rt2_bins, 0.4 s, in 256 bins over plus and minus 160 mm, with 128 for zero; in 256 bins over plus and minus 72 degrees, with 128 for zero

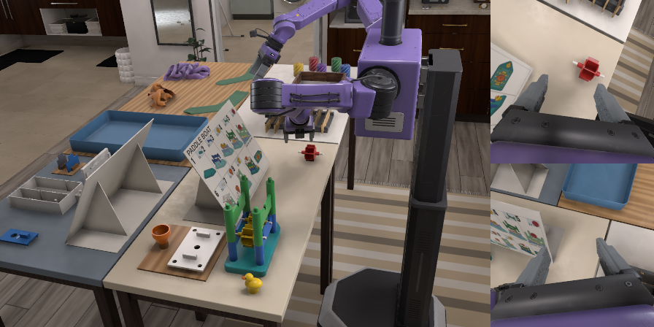R 550 -195 324, 52 25 -82, 44 -90 0, 80. L 353 -62 136, 15 -55 -82, -96 -27 1, 80. Base. Camera -4 1512 963, 30 -81 -50, -95 -30 -7

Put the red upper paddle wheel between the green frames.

0 128 128 128 128 128 128 39 113 94 102 128 128 108 37 128 128 128
